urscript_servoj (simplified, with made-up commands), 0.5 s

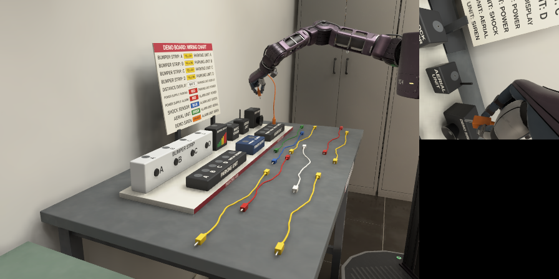R joints 112 38 -129 81 69 -77 55, 583 -327 197, -28 -45 -85, 93 -36 -12, 2, tips 11 28 104, 15 48 106, 6 37 53, -8 35 47, -18 35 43. Torso joints 676. Base. Camera 896 1206 396, -6 -96 -26, -100 6 -1
servoj([1.9597, 0.6565, -2.2556, 1.4066, 1.2128, -1.3396, 0.9545])
rq_move(249)
set_thumb([0.011, 0.028, 0.104])
set_index([0.015, 0.048, 0.106])
set_middle([0.006, 0.037, 0.053])
set_ring([-0.008, 0.035, 0.047])
set_little([-0.018, 0.035, 0.043])
set_torso([0.676])
set_base([0.000, 0.000, 0.0000])

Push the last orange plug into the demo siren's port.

servoj([1.7967, 0.5611, -2.3882, 1.0529, 1.0630, -1.3546, 0.8731])
rq_move(255)
set_thumb([0.014, 0.042, 0.100])
set_index([0.016, 0.034, 0.101])
set_ring([-0.008, 0.036, 0.047])
set_little([-0.018, 0.034, 0.044])
set_torso([0.675])
